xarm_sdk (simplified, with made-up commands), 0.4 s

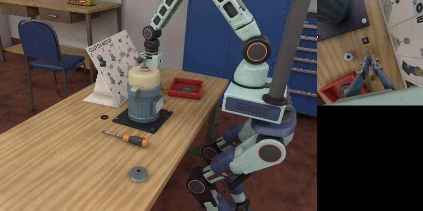R 488 -1 44, 0 0 -100, 100 -2 0, 10. Base. Camera -41 1136 606, 35 -82 -46, -91 -41 4
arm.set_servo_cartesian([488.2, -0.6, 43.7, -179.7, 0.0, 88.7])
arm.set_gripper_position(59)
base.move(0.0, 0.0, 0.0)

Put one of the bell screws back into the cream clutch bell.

arm.set_servo_cartesian([476.4, 23.4, 123.9, -180.0, 0.0, 90.7])
arm.set_gripper_position(0)
base.move(-0.1, 0.2, 0.0)
